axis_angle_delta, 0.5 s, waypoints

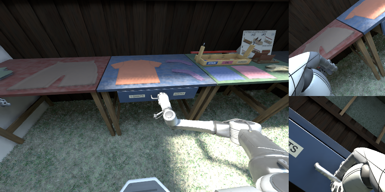R 695 -178 707, 76 1 -65, 65 0 76, 0, tips 18 48 132, 21 58 134, 6 58 132, -11 61 131. L 398 545 960, 0 0 -100, -100 0 0, 104, tips 9 10 133, 25 -112 135, 7 -113 135, -11 -113 131. Base. Head -5 42. Camera 138 -6 1252, 74 -7 -67, -9 -100 0

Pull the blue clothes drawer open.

right position: -3.8 0.0 0.3; rotation: 0.42 -0.59 -0.68 0.3; thumb: 0.0 2.9 -1.6; index: 0.0 -1.9 -0.9; middle: 0.0 -0.4 -0.2; ring: 0.0 -0.6 -0.3
left position: 0.0 0.0 0.0; rotation: 0.54 -0.84 0.03 0.1
base: 0.0 0.0 0.0
